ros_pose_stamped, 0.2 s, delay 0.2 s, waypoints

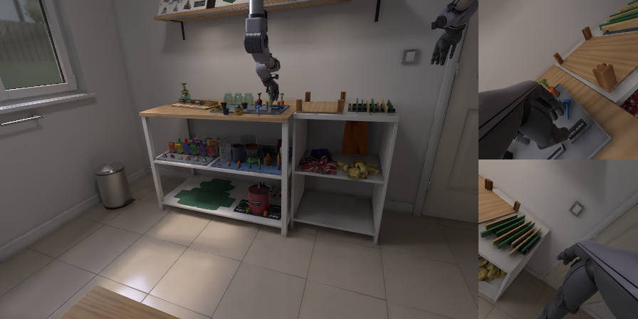R 354 -518 1131, 0 0 -100, 100 0 0, 96, tips 15 -12 123, 26 105 124, 5 106 125, -16 106 122, -40 102 103. L 427 272 947, 6 -1 -100, -99 14 -6, 22, tips 15 -28 124, 22 -66 126, 5 -65 125, -11 -40 66, -27 -38 59. Base. Camera -1141 -173 1206, 85 38 -37, 39 -92 -6
right_pose: {position: {x: 0.3539, y: -0.5176, z: 1.1306}, orientation: {x: 0.707, y: 0.707, z: -0.001, w: 0.000}}
right_gripper: {position: 0.0960}
right_thumb: {thumb_x: 0.0150, thumb_y: -0.0120, thumb_z: 0.1231}
right_index: {index_x: 0.0259, index_y: 0.1054, index_z: 0.1244}
right_middle: {middle_x: 0.0050, middle_y: 0.1063, middle_z: 0.1253}
right_ring: {ring_x: -0.0161, ring_y: 0.1062, ring_z: 0.1217}
right_little: {little_x: -0.0397, little_y: 0.1020, little_z: 0.1032}
left_pose: {position: {x: 0.4270, y: 0.2719, z: 0.9469}, orientation: {x: -0.654, y: 0.756, z: -0.025, w: 0.019}}
left_gripper: {position: 0.0222}
left_thumb: {thumb_x: 0.0151, thumb_y: -0.0283, thumb_z: 0.1243}
left_index: {index_x: 0.0221, index_y: -0.0656, index_z: 0.1256}
left_middle: {middle_x: 0.0050, middle_y: -0.0654, middle_z: 0.1254}
left_ring: {ring_x: -0.0113, ring_y: -0.0396, ring_z: 0.0662}
left_little: {little_x: -0.0270, little_y: -0.0376, little_z: 0.0591}
base: {forward: 0.0000, left: 0.0000, turn_left: 0.000}

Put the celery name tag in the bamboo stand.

right_pose: {position: {x: 0.3540, y: -0.5170, z: 1.1303}, orientation: {x: 0.707, y: 0.707, z: 0.000, w: 0.000}}
left_pose: {position: {x: 0.4246, y: 0.2628, z: 0.9433}, orientation: {x: -0.656, y: 0.754, z: -0.025, w: 0.019}}
left_gripper: {position: 0.0225}
left_thumb: {thumb_x: 0.0149, thumb_y: -0.0278, thumb_z: 0.1243}
left_index: {index_x: 0.0217, index_y: -0.0657, index_z: 0.1255}
left_middle: {middle_x: 0.0050, middle_y: -0.0655, middle_z: 0.1254}
left_ring: {ring_x: -0.0115, ring_y: -0.0396, ring_z: 0.0655}
left_little: {little_x: -0.0273, little_y: -0.0375, little_z: 0.0592}
base: {forward: 0.0001, left: 0.0005, turn_left: 0.000}
